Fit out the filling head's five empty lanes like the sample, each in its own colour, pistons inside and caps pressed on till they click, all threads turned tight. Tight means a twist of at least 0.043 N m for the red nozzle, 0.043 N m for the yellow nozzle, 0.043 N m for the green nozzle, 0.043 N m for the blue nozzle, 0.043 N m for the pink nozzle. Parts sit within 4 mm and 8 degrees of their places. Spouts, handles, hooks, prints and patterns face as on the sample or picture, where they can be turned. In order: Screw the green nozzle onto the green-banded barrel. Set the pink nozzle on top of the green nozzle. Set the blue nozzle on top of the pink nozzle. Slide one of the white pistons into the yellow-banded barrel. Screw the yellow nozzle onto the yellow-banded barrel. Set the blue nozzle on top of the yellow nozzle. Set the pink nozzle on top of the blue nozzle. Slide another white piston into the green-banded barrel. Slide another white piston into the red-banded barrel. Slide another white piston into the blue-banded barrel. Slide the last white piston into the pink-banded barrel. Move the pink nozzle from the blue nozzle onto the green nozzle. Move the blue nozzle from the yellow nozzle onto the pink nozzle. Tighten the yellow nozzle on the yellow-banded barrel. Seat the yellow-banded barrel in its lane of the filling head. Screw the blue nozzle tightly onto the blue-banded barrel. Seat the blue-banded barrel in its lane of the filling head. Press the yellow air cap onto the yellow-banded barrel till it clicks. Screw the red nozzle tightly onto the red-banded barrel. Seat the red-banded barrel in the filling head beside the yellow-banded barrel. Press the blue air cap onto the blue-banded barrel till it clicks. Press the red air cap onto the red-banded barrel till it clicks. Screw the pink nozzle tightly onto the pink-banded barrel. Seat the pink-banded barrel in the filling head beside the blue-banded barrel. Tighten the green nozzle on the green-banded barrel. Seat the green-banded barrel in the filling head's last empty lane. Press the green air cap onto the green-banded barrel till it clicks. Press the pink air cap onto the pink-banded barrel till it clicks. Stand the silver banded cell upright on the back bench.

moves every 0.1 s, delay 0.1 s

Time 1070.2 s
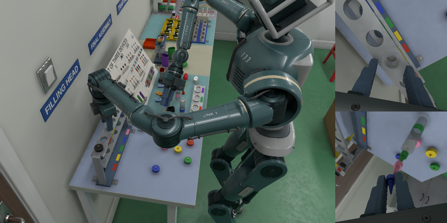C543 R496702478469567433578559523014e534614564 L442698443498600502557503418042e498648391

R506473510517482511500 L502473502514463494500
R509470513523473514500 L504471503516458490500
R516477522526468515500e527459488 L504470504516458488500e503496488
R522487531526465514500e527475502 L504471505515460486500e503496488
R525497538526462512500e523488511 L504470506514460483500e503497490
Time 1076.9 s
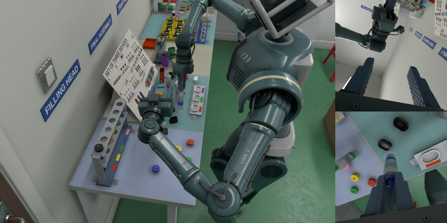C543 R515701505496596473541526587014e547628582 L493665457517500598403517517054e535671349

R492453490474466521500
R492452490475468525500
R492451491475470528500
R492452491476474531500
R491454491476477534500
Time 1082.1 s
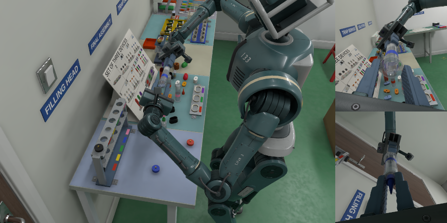C543 R499665492481501402561421488014e562636592 L493668467517500599584552486035e540706383

R500501500492500452500 L500500500508500549500
R500500500492500451500 L500500500508500549500
R499500500492500453500 L500499500508500547500
R499500500493500461500 L500500500507500540500
R499500500495501471517 L500500500505500529500
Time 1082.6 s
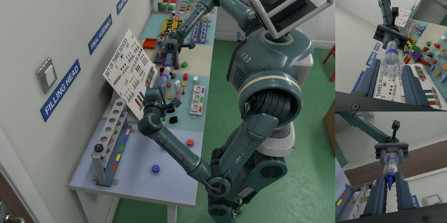C543 R499665492482501402486401502015e559630591 L493667467516500599520598497035e541708388

R500500499497501484500 L500501500502500516500
hold
R500500500500500499500
hold
hold
hold
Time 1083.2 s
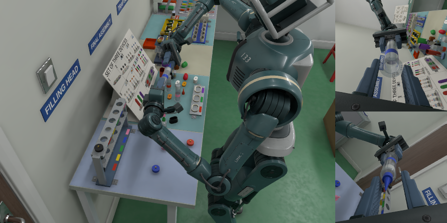C543 R499665492481501402466406506032e559629590 L493668467516500599500600500035e542709390

hold
hold
hold
L500499500
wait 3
R503500514
R505500527501500501500
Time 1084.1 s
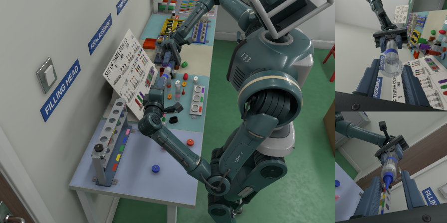C543 R499665493481501402466406506032e559629590 L493667467516500599500600500035e541709390

R506497533504499506500 L501500500
R505493533509499513500 L499499500499500501500
R504486532517497523500e533494510 L492495500492500502500
R504481533524494532500e535494509 L485491502484500503500
R503479534527491536500e529496506 L477486503475500505500
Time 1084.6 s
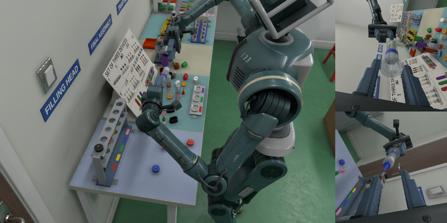C543 R502660511482515403492401486032e573626595 L491666468516508598498600492035e538707389

R502478535528488537500e523498504 L470482502469500507500
R503478536528484536500e515499502 L467481501467500507500
R503477538528481535500e509495500 L466482500467500507500
R503479538528477533500e503489498 L466487499467500508500e459430512
R504482538528474532500e499487497 L464494499467500508500e468426511
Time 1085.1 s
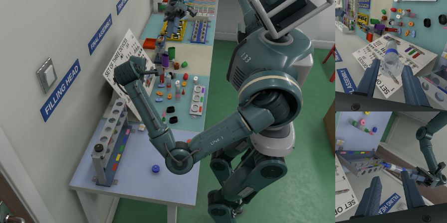C543 R504648531484553417561439449032e585624597 L474657469514563576486577438035e508677389

R504490538527471530500 L462503499466501508500e477428514
R504501538527468527500 L462510498467501507500e484433522
R504514539526465524500e497495498 L461516498467501507500e491440532
R504523540526463521500 L462519498469501506500e496453542
R504528540525462517500 L470515499476501505500
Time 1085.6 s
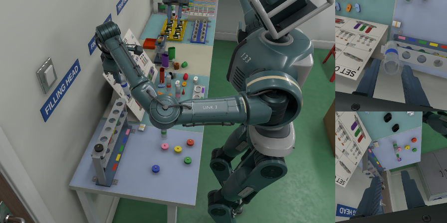C543 R506648553489583445599503484032e584620596 L454662467505597522477523405035e496640400

R504530541525460515500 L479511500483501504500
R505530541524458512500 L489507501491501502500
R505528540523458508500 L497502502497501501500
R504524535520462504500
R503521531517466502500
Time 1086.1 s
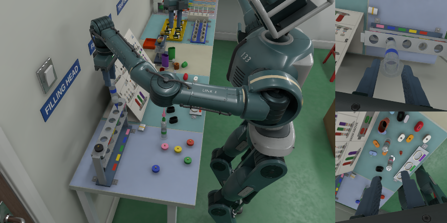C543 R509664575497598482578514561032e584622596 L446666467500600500475500403035e497631415

R503516524513474501500
R502511516509482500500
R501505507505491499500
R500501502
R500500500500500500500
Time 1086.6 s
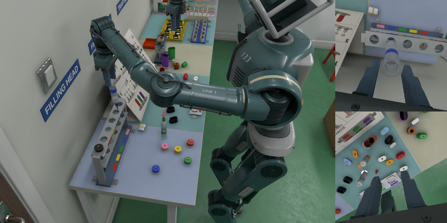C543 R510670584500600500551500586032e584624597 L446666467500600500475500403035e497631415

hold
L500502500
L500511500500500503500
L500520500501500506500
L501523501501501505500
L501522501501501503500
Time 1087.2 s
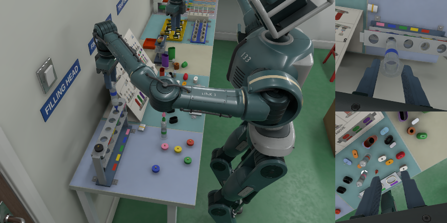C543 R510670584500600499551501586032e584624597 L446671467495600501475500403035e496635412

L500522500
L500522500
L500524500
L500528500
L499534500
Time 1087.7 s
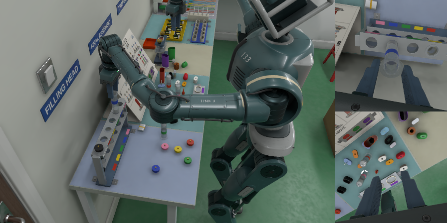C543 R510670584500600499551501586032e584624597 L447683467493600502474500403035e496642408

L499534500e501513497
R500500500e500496499 L500532500
L500528500
L500522501
L499516500500499500510
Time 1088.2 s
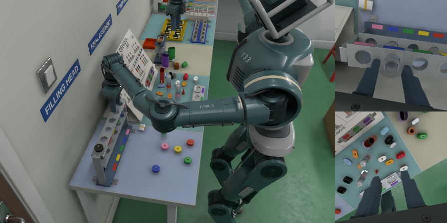C543 R510670584500600499551501586032e584623596 L447701467493600502474500403035e496650407

L500508501500500500507
hold
L501503502
hold
hold
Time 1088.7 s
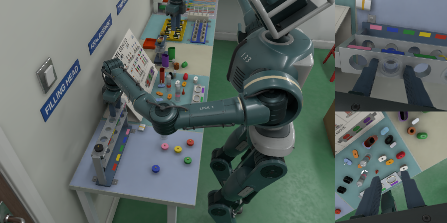C543 R510670584500600499551501586032e584623596 L446704467493600501474500403041e497652407

hold
hold
L506494501500500500479
L514488499
L526497493
L537512489499500499500
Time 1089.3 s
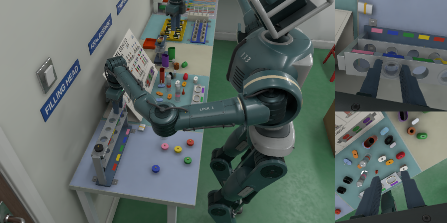C543 R510670584500600499551501586032e584623597 L453702466492600502474500403020e497653402

L542521488499500498500
L543523489500500498500
L543523489500500498500
L543523489499500498500
L543523489499500498500
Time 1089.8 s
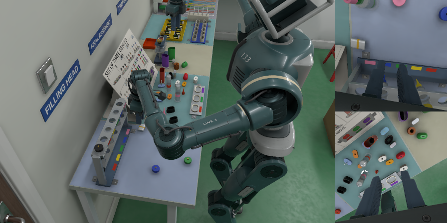C543 R510670584500600499551501586032e584623597 L474713460495600501474500403020e501660390

L543523489500500498500e510511481
L543523489500500497500
L543522489
L542522490499500498500
L541521490
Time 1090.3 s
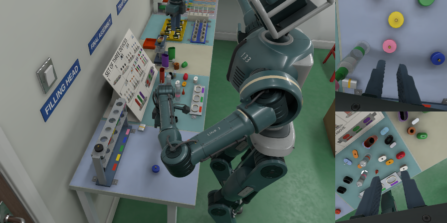C543 R510670584500600499551501586032e584623596 L497725454498600500474500403020e506667380

L534518491500500499500
L525513494500500499500
L513507497
L504502499500500499500
hold
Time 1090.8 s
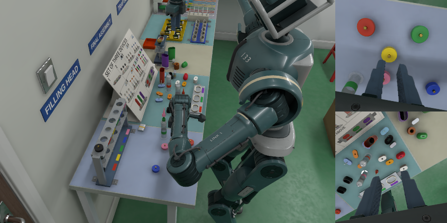C543 R510670584500600499551501586032e584623596 L511732451499600500474500403020e511672376

hold
L499509502
L498518503500499500500
L499520502
L499517502
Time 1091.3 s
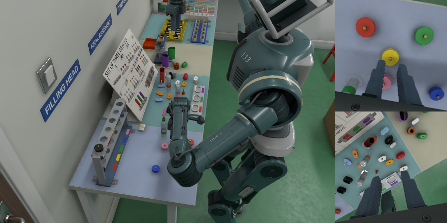C543 R510670584500600499551501586032e584623596 L511737451500600500475500403020e511674376

L500515501
L500513500500500500480
L500508500
hold
hold
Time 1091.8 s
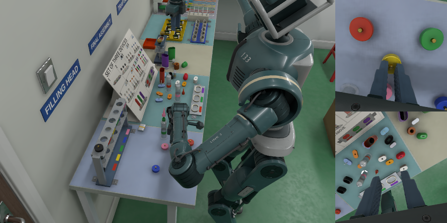C543 R510670584500600499551501586032e584623596 L511744452500600500475500403007e513677377

L500500500
hold
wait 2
R502511494500495500497 L497488499
R504523488500489500500 L493476499
R506533483500485500500e502514503 L481470497
